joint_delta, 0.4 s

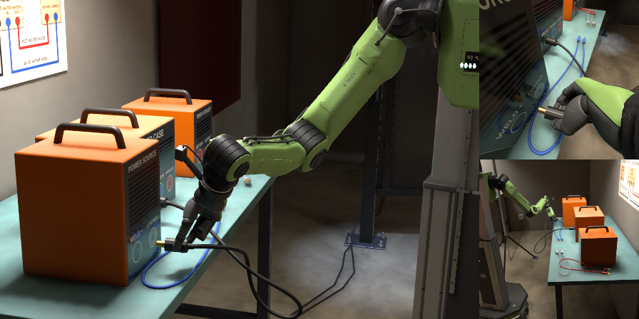R joints 19 30 83 -109 162, 469 -484 62, 44 -33 -84, -88 -31 -35, 19, tips 14 30 124, 23 65 125, 6 64 125, -11 43 56. Torso joints 806. Base. Camera 1543 206 588, -86 -44 -27, -46 89 1

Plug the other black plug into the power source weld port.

R583475384550545485t510536483i498481492m499480491r500500500 B500500500
